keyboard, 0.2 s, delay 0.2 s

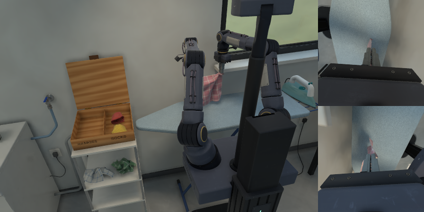R 360 613 1357, 0 100 0, 43 0 -90, 2. L 157 630 1317, -1 100 0, -20 0 98, 2. Base. Camera 1745, -4 53 85, 100 7 0

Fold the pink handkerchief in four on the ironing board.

R> d3 f17 s13 e2 x2 L> d2 f17 s13 z2
